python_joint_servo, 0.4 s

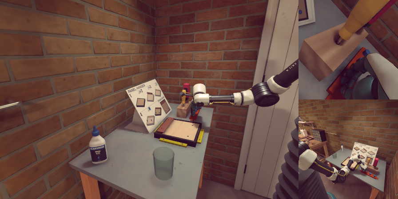R joints 12 33 72 -5 -84 89, 390 -583 34, 0 0 -100, -9 -100 0, 3, tips 15 39 124, 23 56 126, 6 57 125, -10 40 63, -21 40 56. Torso joints 434. Base. Camera 578 384 448, 12 -95 -30, -99 -12 -4
arm.servo_j([0.203, 0.569, 1.256, -0.092, -1.469, 1.554])
arm.gripper.move(0.003)
arm.move_thumb(0.015, 0.039, 0.124)
arm.move_index(0.023, 0.056, 0.126)
arm.move_middle(0.006, 0.057, 0.125)
arm.move_ring(-0.010, 0.040, 0.063)
arm.move_little(-0.021, 0.040, 0.056)
torso.move(0.434)
base.move(0.000, 0.000, 0.000)

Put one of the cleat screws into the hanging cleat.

arm.servo_j([0.197, 0.578, 1.278, -0.082, -1.486, 1.552])
arm.gripper.move(0.000)
arm.move_thumb(0.015, 0.043, 0.123)
arm.move_index(0.023, 0.053, 0.125)
arm.move_middle(0.006, 0.054, 0.124)
arm.move_ring(-0.010, 0.041, 0.060)
arm.move_little(-0.021, 0.040, 0.054)
